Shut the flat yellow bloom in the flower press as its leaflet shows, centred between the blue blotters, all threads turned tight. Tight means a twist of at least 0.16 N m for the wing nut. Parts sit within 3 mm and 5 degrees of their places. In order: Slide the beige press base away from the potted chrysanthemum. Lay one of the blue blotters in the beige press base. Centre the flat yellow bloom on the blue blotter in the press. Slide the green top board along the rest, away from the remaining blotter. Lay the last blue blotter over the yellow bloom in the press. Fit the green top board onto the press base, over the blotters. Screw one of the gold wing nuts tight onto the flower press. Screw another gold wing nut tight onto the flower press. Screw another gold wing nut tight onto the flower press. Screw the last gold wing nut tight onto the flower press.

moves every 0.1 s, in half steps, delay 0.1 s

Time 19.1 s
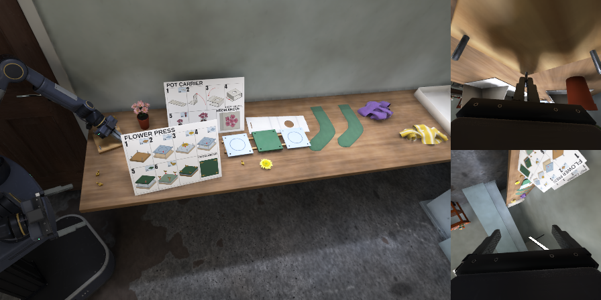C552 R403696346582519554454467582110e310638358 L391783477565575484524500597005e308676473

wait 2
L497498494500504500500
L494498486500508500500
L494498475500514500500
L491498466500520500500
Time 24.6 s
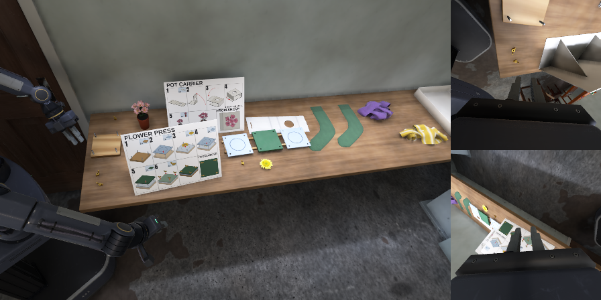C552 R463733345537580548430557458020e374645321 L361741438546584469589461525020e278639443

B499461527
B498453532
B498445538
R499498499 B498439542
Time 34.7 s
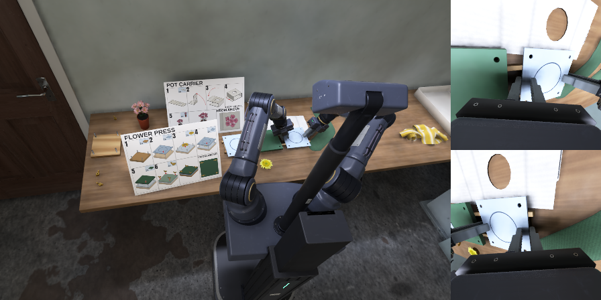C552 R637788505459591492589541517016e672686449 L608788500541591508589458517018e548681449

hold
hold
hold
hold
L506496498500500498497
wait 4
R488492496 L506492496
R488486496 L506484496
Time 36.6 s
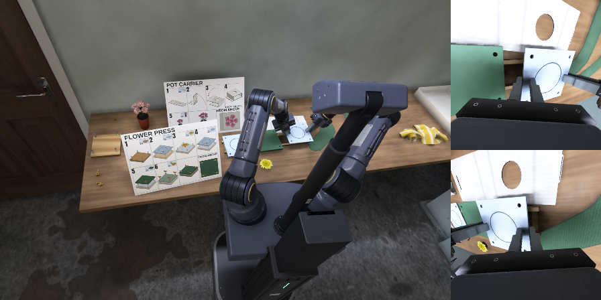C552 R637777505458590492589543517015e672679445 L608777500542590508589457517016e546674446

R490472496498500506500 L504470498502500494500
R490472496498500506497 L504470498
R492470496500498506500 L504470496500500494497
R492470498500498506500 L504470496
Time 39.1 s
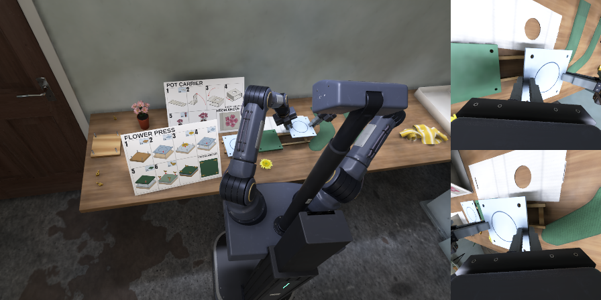C552 R638765505453588491586548516013e673675442 L607765500547588509586452516014e541668443

B498504498
B498504498
B498505497
B497505497
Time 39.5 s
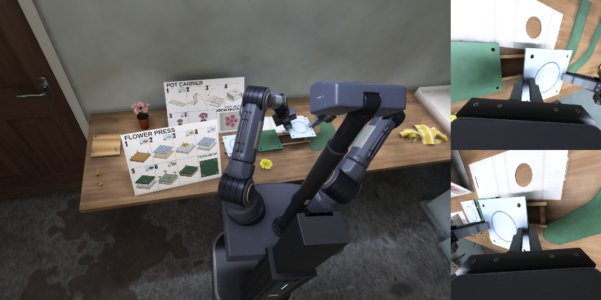C552 R637765503453588491586548515013e671675440 L606765498547588508586452516014e540668442

B496506497
B496507497
B496508496
L504498498 B496508496
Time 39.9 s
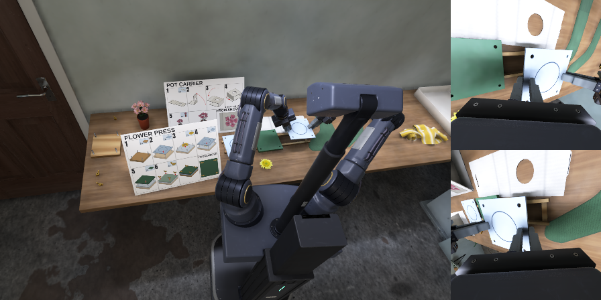C552 R635765501453588491586548515013e670675438 L605765496547588508586452515014e539668441

B495508495
B495509495
B495509495
B495509496
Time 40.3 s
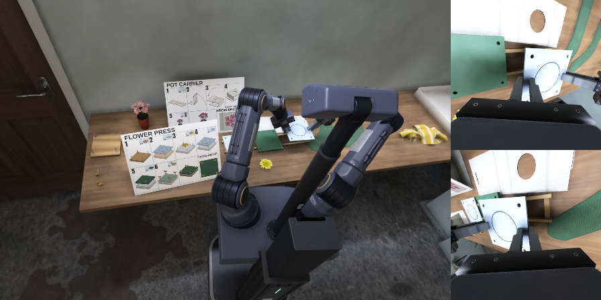C552 R634765498452588492587548513013e667675434 L603765493547588507587452514014e536668439

B495509495
B495510495
B495510495
B495509495
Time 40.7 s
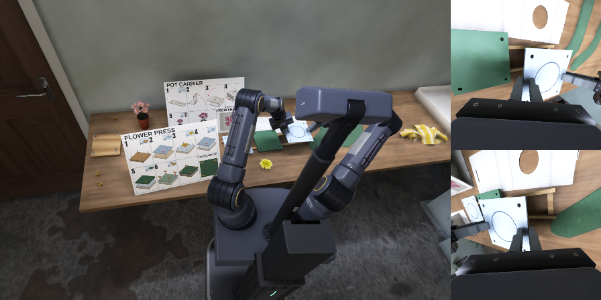C552 R632765494452588493587548512013e664675430 L601765491548588507587452513014e533668437

B495509495
B496509496
B496508496
B496507496
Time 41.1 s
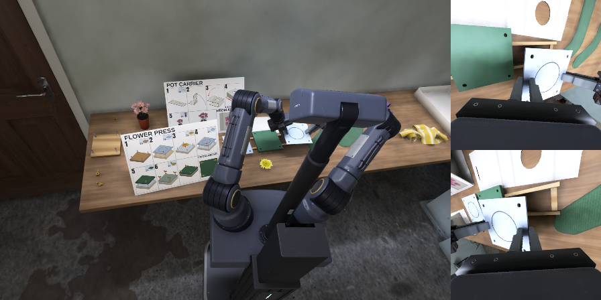C552 R630765491452588494587548511013e661675427 L599765488548588506587452511014e530668436

B496507496
B496507497
B496507497
B497506497
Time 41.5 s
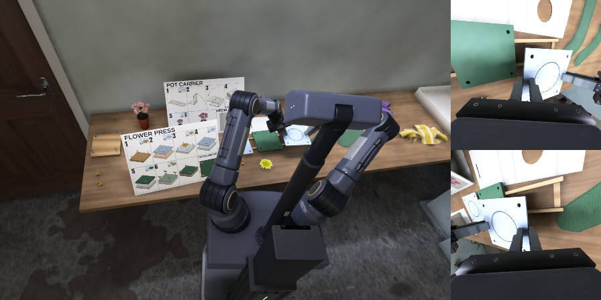C552 R628765489452588494587548510013e659675424 L598765486548588505587452510014e528668434

B498505497
B498503498
L506498498500500498500 B498502499
B499502499
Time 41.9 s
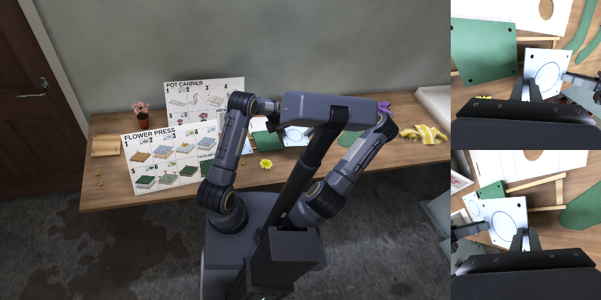C552 R627765487452588494587548509013e657675422 L597766484548588505587452510014e527668433

hold
L504496498
B499501500
hold
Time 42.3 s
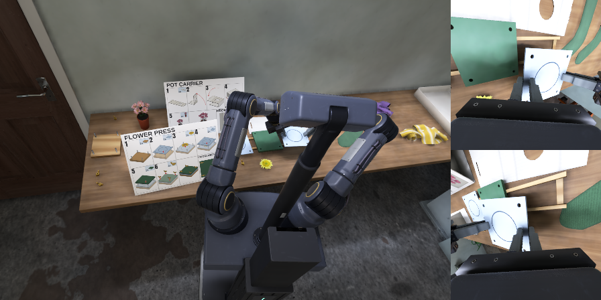C552 R627765487452588494587548509013e657675421 L596765484548588505587452510014e526668433

B499502499
B499503498
B498504498
B497505498
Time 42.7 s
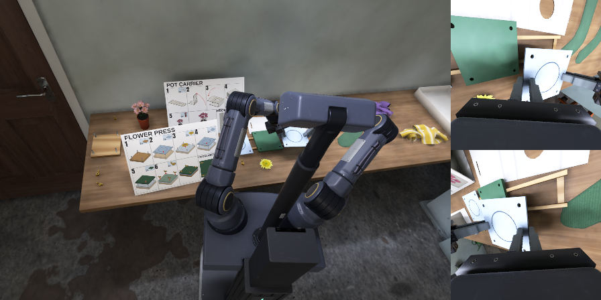C552 R627765486452588495587548509013e656675421 L596765483548588505587452509014e526668433

B497506497
B497506496
B496506497
R492498498 B496507497
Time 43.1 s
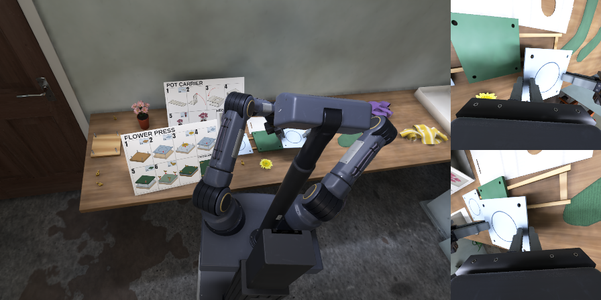C552 R625765484452588495587548508013e655675418 L595765482548588504587452509014e524668432

B496508496
B496508495
B495509496
B495509496
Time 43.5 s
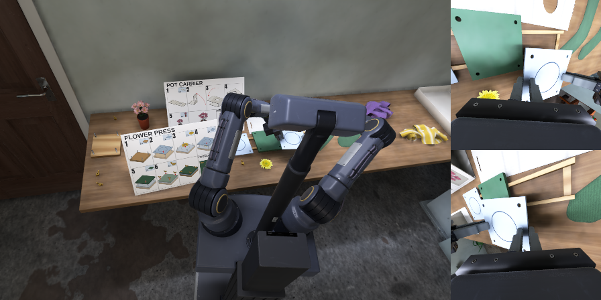C552 R624765481452588496587548507013e652675416 L593765479548588504587452508014e522668430

B495509495
B495509495
B495509495
B495509495
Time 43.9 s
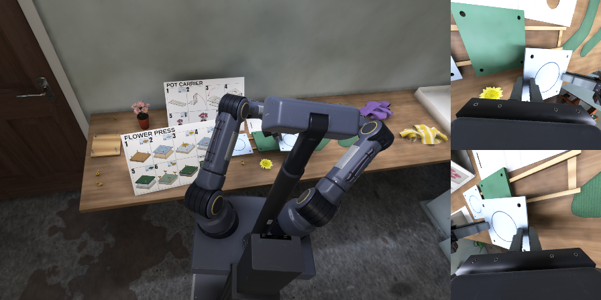C552 R621765478452588496587548506013e649676412 L590765477548588503587452506014e519668429

B495510495
B495509496
B495509496
B496508495
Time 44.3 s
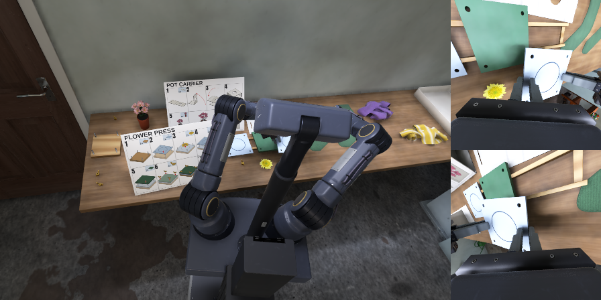C552 R619765475452588497588548504013e646676408 L588765474548588502587452505014e516668427

B496508495
B496508496
B496508497
B496506497
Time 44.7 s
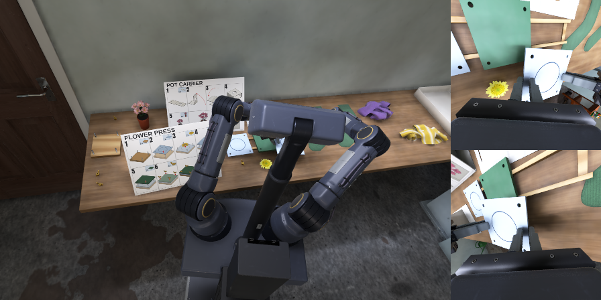C552 R617765472452588498588548503013e643676405 L586765472548588502588452504014e513668426

B497505497
B497505497
B498505498
B498504498
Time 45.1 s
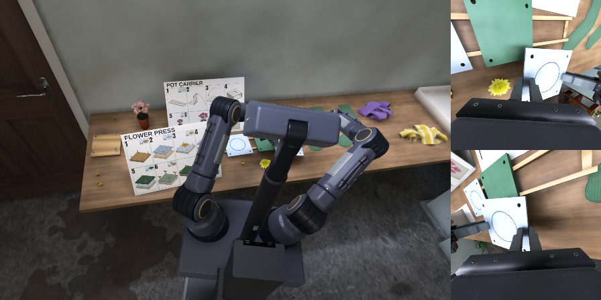C552 R616765471452588498588548502013e641676403 L585765470548588501588452503014e511668424

B498503498
hold
B500501500
hold
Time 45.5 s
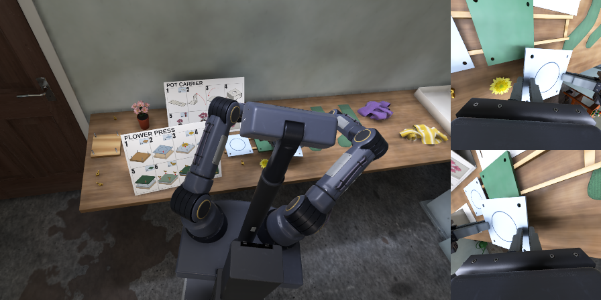C552 R615765470452588498588548502013e640676402 L584765469548588501588452503014e510668424

B499501499
hold
B499502499
B499503499
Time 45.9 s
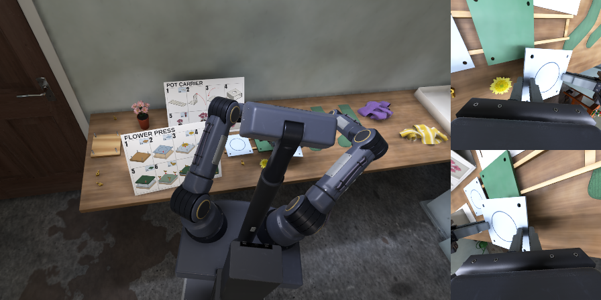C552 R615765469452588498588548502013e639676401 L584765469548588501588452503014e510668424

B498504498
B497505497
B497506497
B497506497
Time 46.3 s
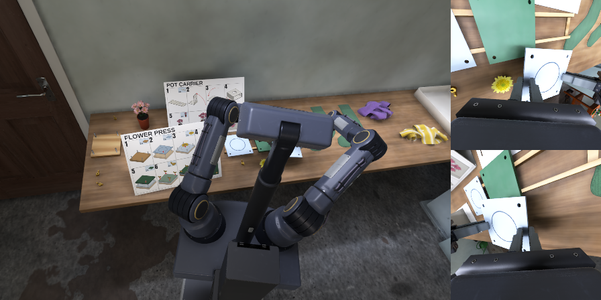C552 R614765468452588499588548501013e638675400 L583765468548588501588452502014e509668423

B496506497
B496507496
B496508496
B496509496
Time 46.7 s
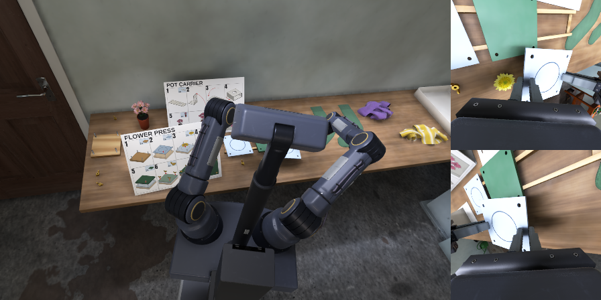C552 R612765466452588499588548500013e636676398 L581765466548588500588452501014e507668422

B495509496
B495509495
B495509495
B495509495
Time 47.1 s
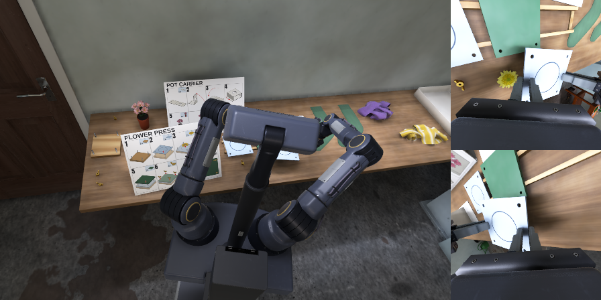C552 R610765463452588500588548499013e632675395 L579765463548588499588452500014e504668421

B495509495
B495509495
B495510495
B495510496
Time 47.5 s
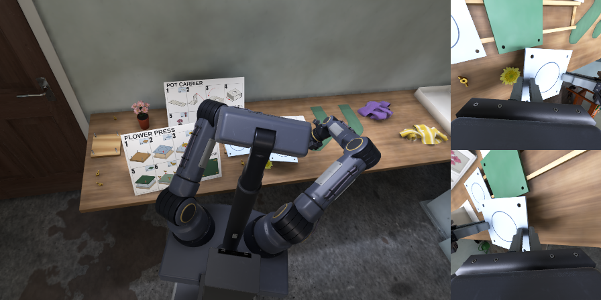C552 R607765460452588501588548498013e629676391 L577765461548588499588452499014e501668419

B495509496
B495508496
B496508495
B496507496
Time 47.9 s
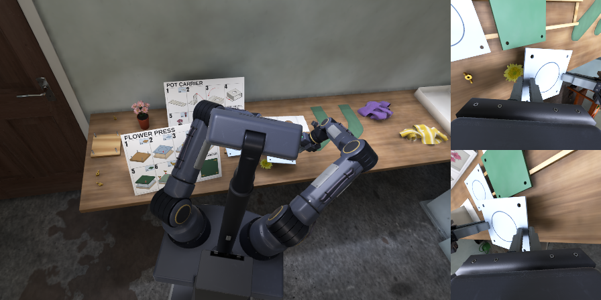C552 R605765457452588501588548497013e625676388 L574765458548588498588452497014e497668418

B496507496
B497506497
B497506497
B497505498
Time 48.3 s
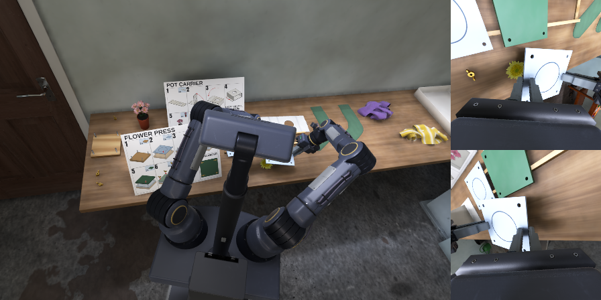C552 R603765455452588502588548496013e623676386 L572765457548588497588452496014e495668417

B498504498
B498503498
B498503498
hold
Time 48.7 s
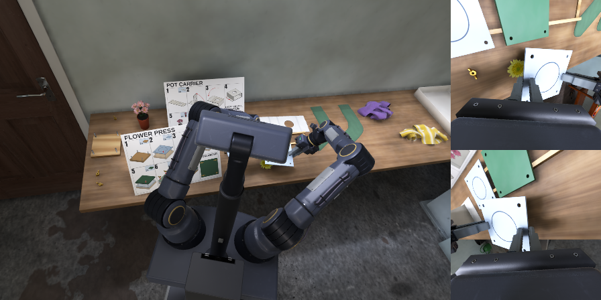C552 R602765454452588502587548495013e621676384 L571765456548588497588452496014e494668416

hold
hold
B500501500
B499502499
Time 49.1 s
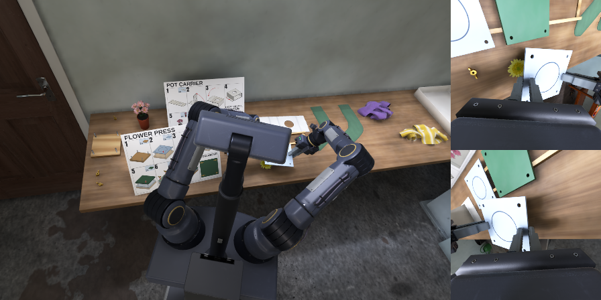C552 R602765453452588502587548495013e621676384 L571765456548588497588452496014e493668416

B498503498
B498504498
B498504498
B498505498
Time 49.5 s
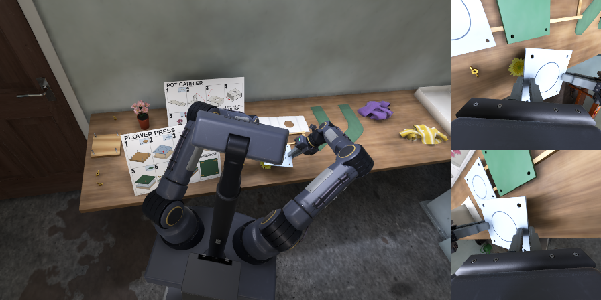C552 R601765452452588502587548495013e620675383 L570765455548588497587452495014e492668416

B497506497
B496506497
B496507496
B496507496
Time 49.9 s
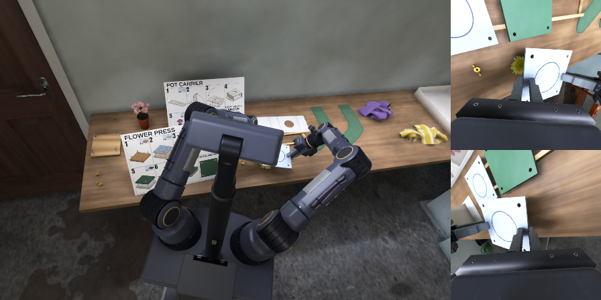C552 R599765451452588503587548494013e617675381 L568765453548588496587452495014e491668415

B496508496
B496508496
B495509495
B495509495
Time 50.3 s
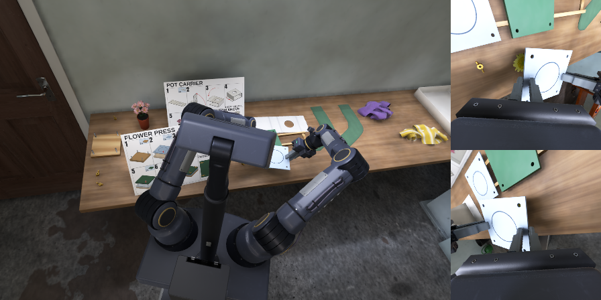C552 R597765448452588504587548493013e614675379 L566765451548588496587452493014e488668414

B495509495
B495509496
B495509496
B495509495
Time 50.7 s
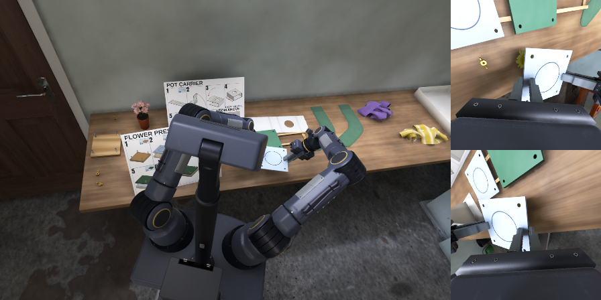C552 R594765445452588504587548491013e611675375 L563765449548588495587452492014e485668413

B495510495
B495510495
B495509495
B496508496
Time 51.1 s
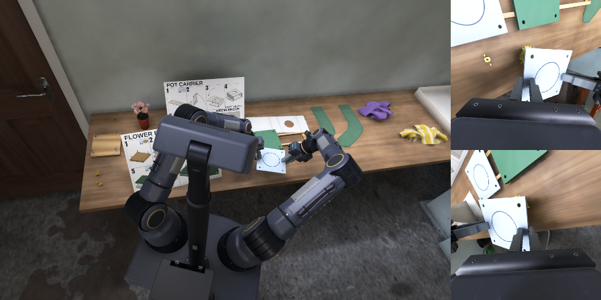C552 R591765443452588505587548490013e607676373 L561765446548588494587452491014e482668412

B496507496
B496507496
B496507497
B497507497
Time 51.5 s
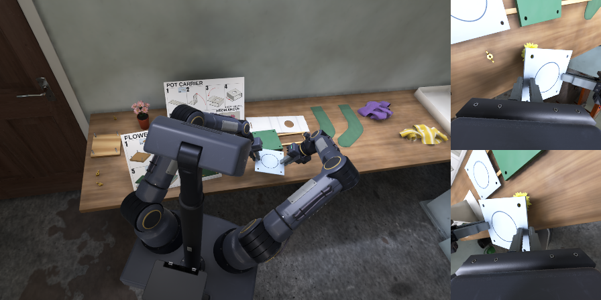C552 R589765440452588506587548489013e604676370 L559765445548588494587452490014e479668411

B497506497
B497504497
B498503498
B499503499
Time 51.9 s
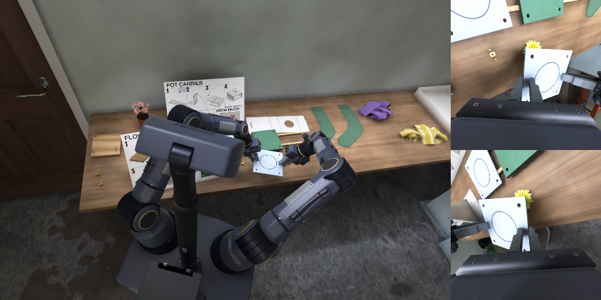C552 R588765439452588506587548488013e601676368 L557765443548588493587452489014e477668410

B499502499
B499502499
hold
hold
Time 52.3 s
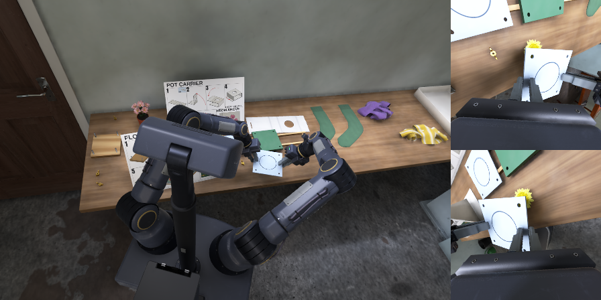C552 R587765438452588506587548488013e600676368 L557765443548588493587452489014e476668410

B499501500
B499502499
B498503498
B498504498
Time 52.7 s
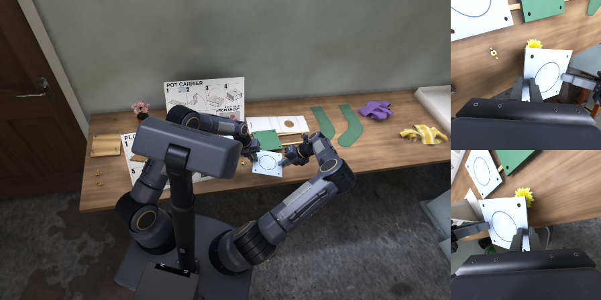C552 R587765438452588506587548488013e600676367 L556765443548588493587452489014e476668410

B498504498
B497505497
B497506497
B496507497
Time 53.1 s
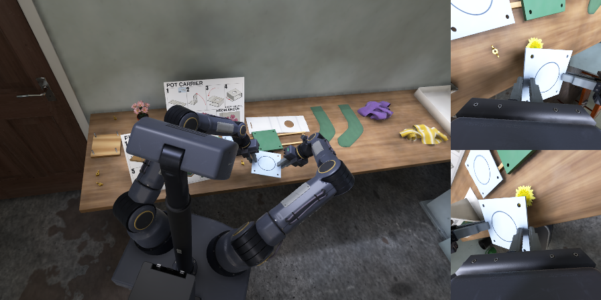C552 R585765437452588506587548487013e598675366 L555765441548588493587452488014e474668409

B496507496
B496508496
B496508496
B495508496
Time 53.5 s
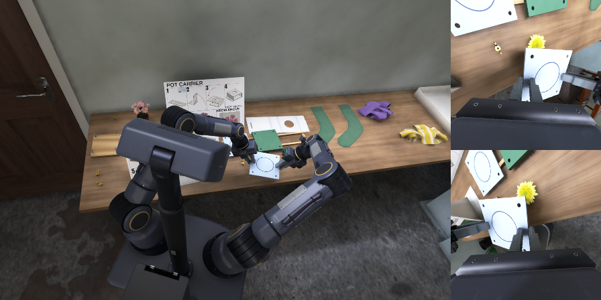C552 R583765435452588507586548486013e595675364 L552765440548588492587452487014e472668409

B495509495
B495509495
B495509495
B495509495
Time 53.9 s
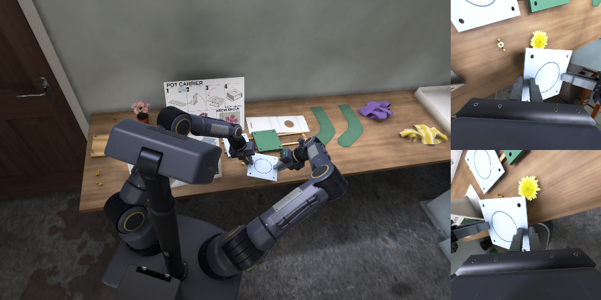C552 R580765432452588508586548485013e591675361 L550765438548588492586452486014e469668408

B495510495
B495509496
B495509496
B495509495
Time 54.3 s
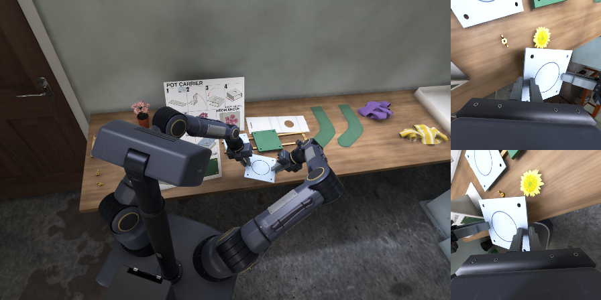C552 R577765429453588508586548484013e587676358 L547765436547588491586452485014e465668407

B496509495
B496508496
B496508496
B496507496
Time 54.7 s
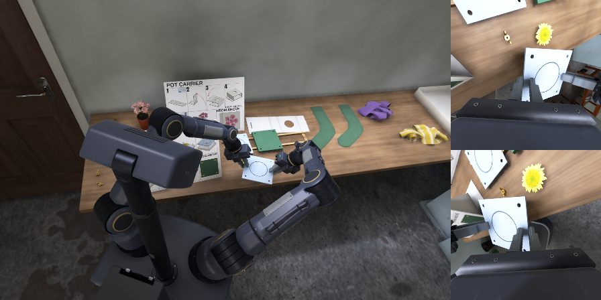C552 R574765427453588509586548483013e584676356 L544765434547588490586452483014e462668406

B496507496
B497506497
B497505498
B498504498
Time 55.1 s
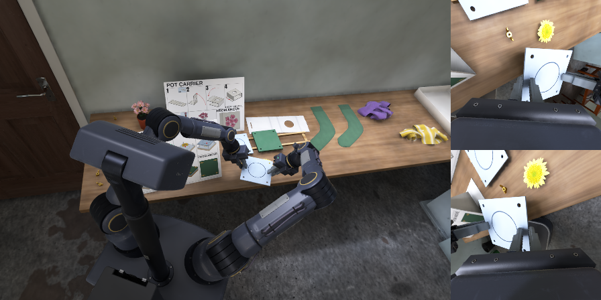C552 R572765425453588510586548482013e581676354 L542765432547588490586452482014e460668405

B498504498
B498503498
hold
B500501500
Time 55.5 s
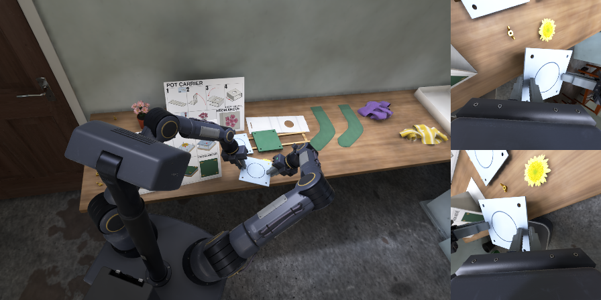C552 R571765424453588510586548481013e579676353 L541765431547588489586452482014e459668405

hold
B500501499
B499501499
B498502499
